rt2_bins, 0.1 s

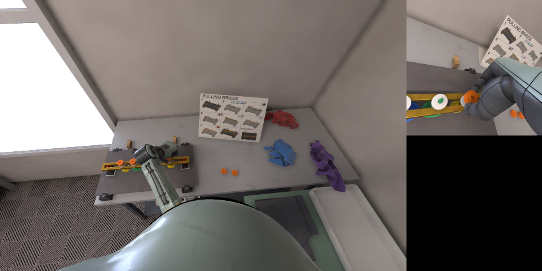R 528 281 135, 0 1 -100, 95 -30 0, 15, tips 20 33 149, 20 79 150, 8 54 76, -13 52 67. Base. Head 10 53. Camera 103 13 948, 60 11 -80, 17 -98 0

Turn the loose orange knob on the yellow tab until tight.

0 128 128 128 128 129 97 255 128 128 128 128 128 128 128 128 128 128 128 128 128 128 128 128 128
